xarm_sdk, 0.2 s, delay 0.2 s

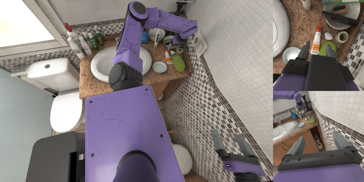R 438 -36 1048, 37 88 -28, 91 -40 -5, 94. L 500 607 966, 2 38 -92, 100 -7 0, 56. Camera 65 60 1480, 10 42 -90, 97 -24 0
right.set_servo_cartesian([438.3, -35.8, 1048.4, -169.3, -73.3, 56.0])
right.set_gripper_position(850)
left.set_servo_cartesian([499.7, 606.6, 966.3, -179.9, -22.4, 86.0])
left.set_gripper_position(506)

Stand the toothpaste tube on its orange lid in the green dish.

right.set_servo_cartesian([438.2, -35.7, 1014.8, -169.3, -73.3, 55.9])
left.set_servo_cartesian([499.3, 607.0, 932.0, -179.9, -22.4, 86.0])
